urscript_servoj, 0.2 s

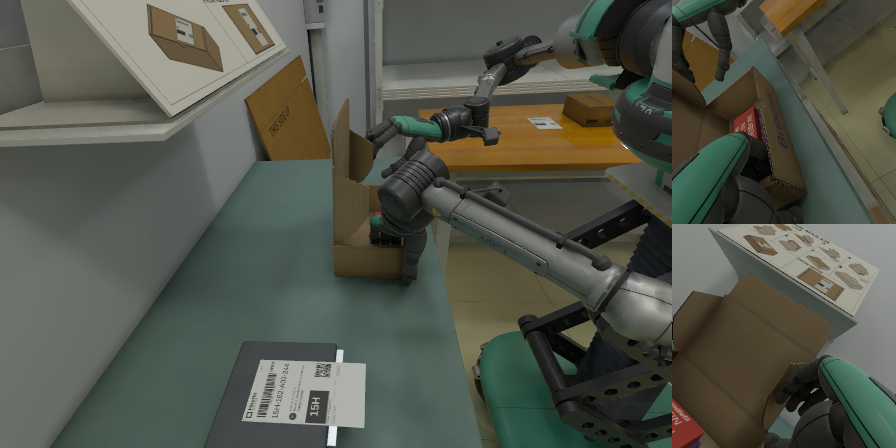R joints 66 65 -82 134 158 51 -87, 522 -99 912, 67 23 -70, 67 21 71, 31, tips 15 24 124, 21 70 126, 4 70 125, -13 70 121, -27 73 109. L joints 63 47 -58 101 89 -71 -44, 484 108 819, 2 5 -100, -5 100 5, 25, tips 15 -27 125, 21 -67 125, 4 -67 125, -12 -68 122, -28 -70 109. Torso joints 195. Base. Camera 534 565 1201, 10 -84 -54, -99 -8 -7
servoj([1.1439, 1.1333, -1.4241, 2.3335, 2.7542, 0.8851, -1.5202]) # right
rq_move(173) # right
set_thumb([0.015, 0.024, 0.124]) # right
set_index([0.021, 0.070, 0.126]) # right
set_middle([0.004, 0.070, 0.125]) # right
set_ring([-0.013, 0.070, 0.121]) # right
set_little([-0.027, 0.073, 0.109]) # right
servoj([1.1022, 0.8259, -1.0143, 1.7695, 1.5530, -1.2334, -0.7746]) # left
rq_move(188) # left
set_thumb([0.015, -0.027, 0.125]) # left
set_index([0.021, -0.067, 0.125]) # left
set_middle([0.004, -0.067, 0.125]) # left
set_ring([-0.012, -0.068, 0.122]) # left
set_little([-0.028, -0.070, 0.109]) # left
set_torso([0.195])
set_base([0.000, 0.000, 0.0000])

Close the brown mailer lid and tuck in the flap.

servoj([1.1500, 1.0796, -1.4262, 2.3235, 2.7751, 0.9664, -1.5559]) # right
rq_move(171) # right
set_index([0.022, 0.071, 0.126]) # right
set_little([-0.027, 0.072, 0.109]) # right
servoj([1.0929, 0.8159, -1.0372, 1.7537, 1.5210, -1.2263, -0.7772]) # left
rq_move(163) # left
set_thumb([0.015, -0.026, 0.125]) # left
set_index([0.021, -0.085, 0.127]) # left
set_middle([0.004, -0.068, 0.125]) # left
set_torso([0.194])
set_base([0.000, 0.000, 0.0003])
